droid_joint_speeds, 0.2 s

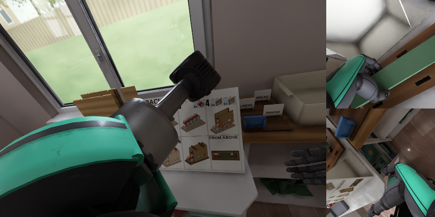R joints 71 -2 -47 59 79 -92 76, 498 165 120, -74 64 -21, 36 12 -92, 96, tips 15 -12 123, 21 106 124, 4 106 125, -13 107 122, -28 104 102. L joints 112 21 124 43 55 94 -11, 497 568 68, 16 15 -98, 68 70 22, 48, tips 14 -13 125, 20 -76 125, 4 -76 126, -12 -76 121, -28 -72 110. Torso joints 128. Base. Head 63 27. Camera 169 82 519, 26 80 -54, 86 -45 -26

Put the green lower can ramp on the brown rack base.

[0.00, 0.00, 0.00, 0.00, 0.00, 0.00, 0.00, 0.00, 0.000, 0.000, 0.000, 0.000, 0.000, 0.000, 0.000, 0.000, 0.000, 0.000, 0.000, 0.000, 0.000, 0.000, 0.000, -0.07, 0.10, 0.03, -0.16, 0.00, 0.09, 0.03, 0.66, 0.000, 0.000, 0.000, 0.000, 0.000, 0.000, 0.000, 0.000, 0.000, 0.000, 0.000, 0.000, 0.000, 0.000, 0.000, 0.000, 0.000, 0.000, 0.00, 0.00, 0.00]
